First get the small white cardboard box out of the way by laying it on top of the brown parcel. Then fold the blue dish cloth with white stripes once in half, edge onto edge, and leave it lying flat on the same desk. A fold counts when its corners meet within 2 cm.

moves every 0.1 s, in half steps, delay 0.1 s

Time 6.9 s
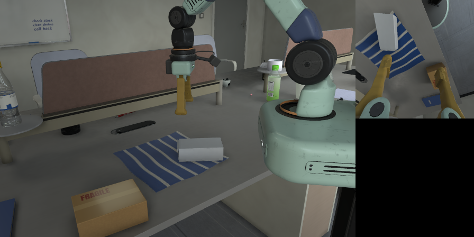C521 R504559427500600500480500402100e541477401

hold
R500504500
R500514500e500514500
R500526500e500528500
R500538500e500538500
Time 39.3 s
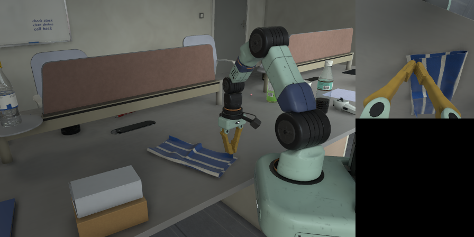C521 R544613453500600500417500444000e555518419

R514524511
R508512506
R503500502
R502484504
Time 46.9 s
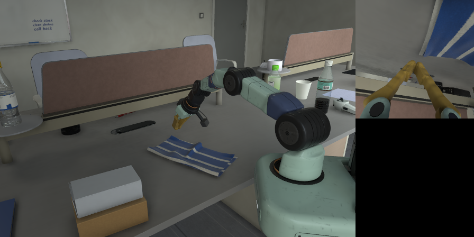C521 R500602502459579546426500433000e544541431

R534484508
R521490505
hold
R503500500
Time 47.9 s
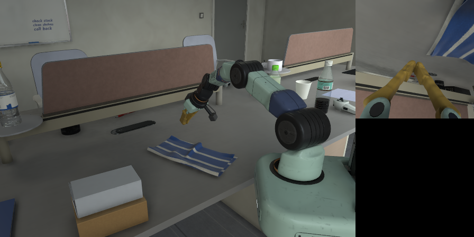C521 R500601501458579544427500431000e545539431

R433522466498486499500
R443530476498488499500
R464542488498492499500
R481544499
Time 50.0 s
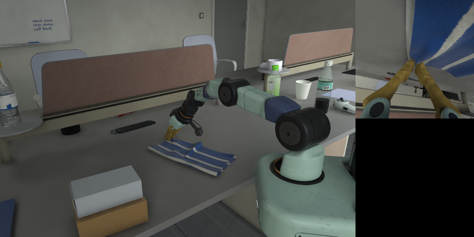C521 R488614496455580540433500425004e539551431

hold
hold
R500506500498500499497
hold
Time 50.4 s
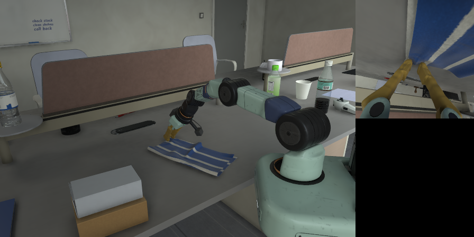C521 R488614496455580540433500425015e539551431

hold
R500484500500500500496
R504462501
R524450511
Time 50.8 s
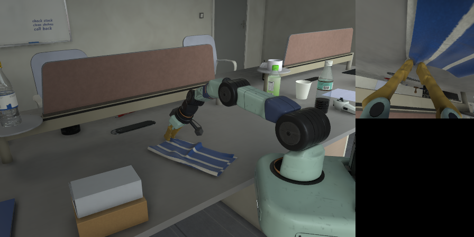C521 R488610497455580540433500425011e539548431

R546450522500500500503
R563458526
R570470527
R555482520
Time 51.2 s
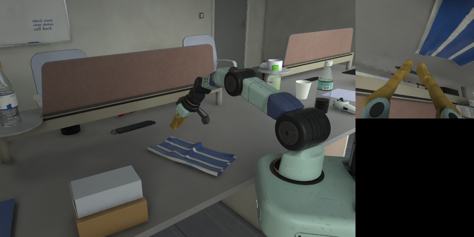C521 R499602501455580540433500425011e546542432

R532490511
R512496504
hold
hold
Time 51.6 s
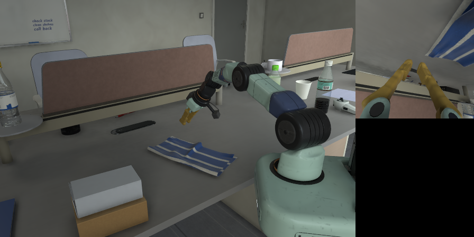C521 R505600503455580540433500425014e548541433

hold
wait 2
R507502478490500490500
R516504457483502480500
R521504448479504475500
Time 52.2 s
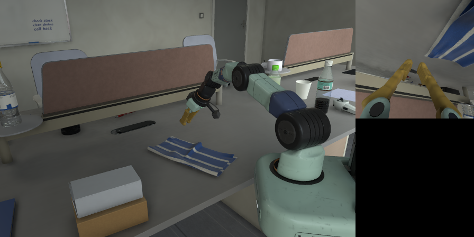C521 R506600500459584536433500426014e547539432

R522504447479504475500
R520504445478502476500
R523506445476502475500
R523506445477502473500
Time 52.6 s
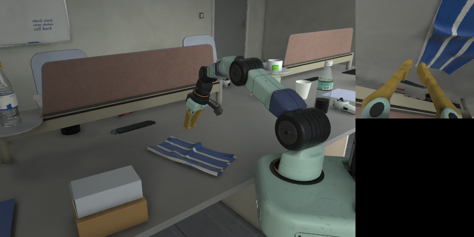C521 R510601489476594524432501427014e545536429

R522506447477502473500
R520512450479502477500
R518520456483504480500
R513532465489502487500
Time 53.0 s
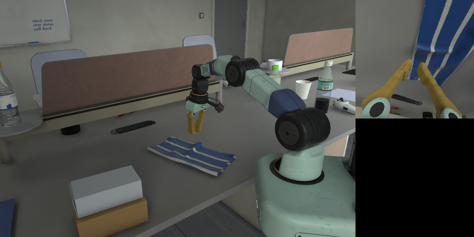C521 R514603478493599510431502428014e542537428

R509540474
R506538485
R503530492
R502524497
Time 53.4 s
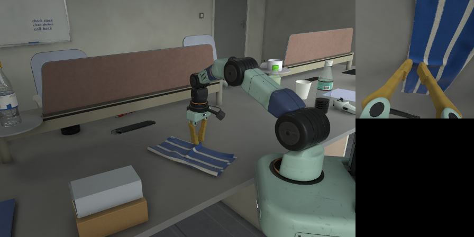C521 R516611474497600507430503428014e542536428

R501516498
R503508500
R503498500
R503480502
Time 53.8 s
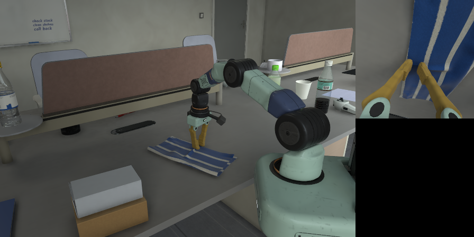C521 R517613473497600507430502428014e542536428

R508462506
R531454518
R558454533
R578466543
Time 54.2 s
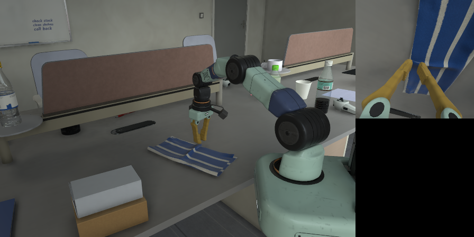C521 R523605477496600507430502428014e546533428

R582478543498500499500
R570488537
R553494526
R529498514
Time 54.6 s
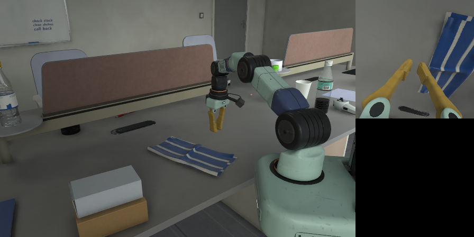C521 R538601485496600506430502428014e553536432

hold
hold
hold
R518474496503500500540
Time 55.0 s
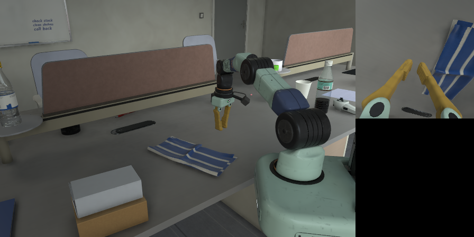C521 R539601485497600506430502428014e554537433

R539448491504500498540
R553430485507500498540
R557426483507500498540
R551434485504500498540
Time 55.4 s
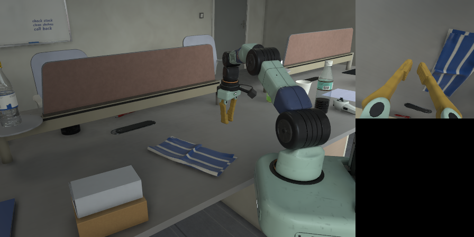C521 R549588483498599511430506428022e559525426

R539448487501500498540
R526466492501500498540
R515480496501500498540
R507492498498500499540
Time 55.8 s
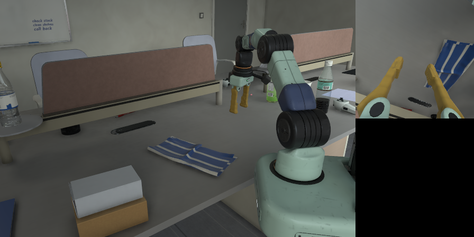C521 R555580481498599512431508429060e562521423

R503498500498500499540
R500500500
hold
hold
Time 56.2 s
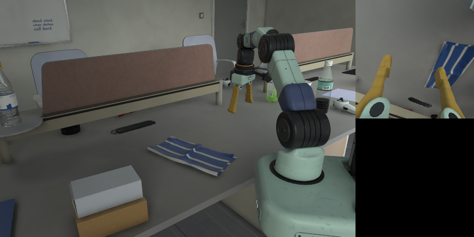C521 R556579481499599512431508428100e562521423

hold
hold
hold
hold
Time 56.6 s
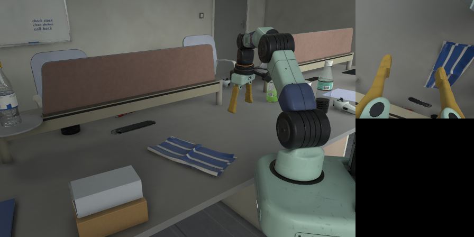C521 R556579481499599512431508428100e562521423

hold
hold
hold
hold
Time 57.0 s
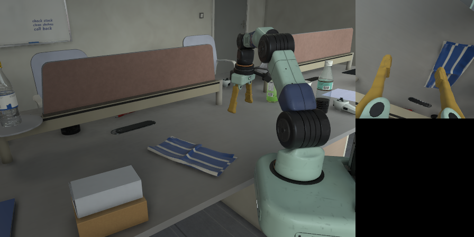C521 R556579481499599512431508428100e562521423

done
